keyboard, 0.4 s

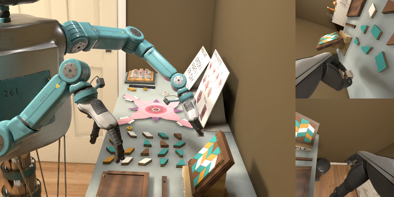R -102 476 797, 0 100 0, 71 0 -70, 96, tips 15 -12 123, 21 106 124, 4 106 125. L 233 649 1236, 50 87 3, -7 1 100, 9, tips 15 -30 124, 16 -64 125, 6 -45 63. Base. Camera 733, 1 38 93, 100 -3 0

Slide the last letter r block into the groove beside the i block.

L> a51 w44 e11 x9
